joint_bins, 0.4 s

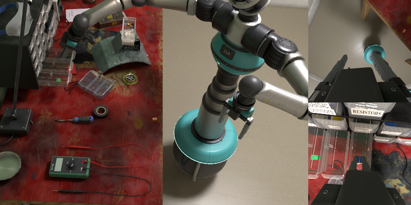R joints 83 63 -96 55 77 -58 43, 501 -564 97, 31 -31 -90, -71 -71 0, 14. L joints 99 65 -80 120 103 -104 57, 331 230 247, 0 0 -100, 0 -100 0, 80. Torso joints 195. Camera 1071 483 1274, -47 -39 -79, -72 69 8

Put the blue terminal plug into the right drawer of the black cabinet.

128 129 128 131 127 128 130 92 128 129 128 128 128 128 128 255 128
